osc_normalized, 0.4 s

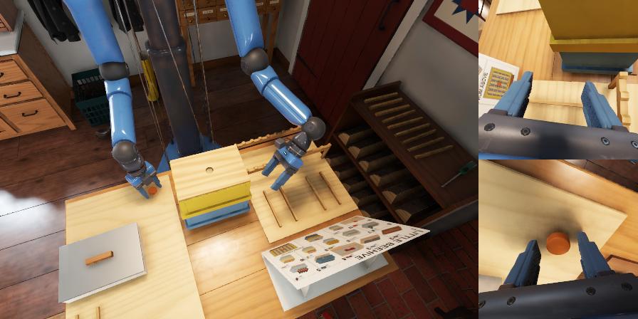R 424 -220 33, 18 11 -98, -51 86 0, 54. L 605 198 177, 24 -67 -70, -94 3 -34, 70. Base. Camera 945 -75 921, -51 22 -83, 35 94 4

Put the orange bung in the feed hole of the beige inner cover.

[-0.002, 0.000, 0.000, 0.000, 0.000, 0.000, 0.71, 0.000, 0.000, 0.000, 0.000, 0.000, 0.000, -0.49, 0.000, 0.000, 0.000]
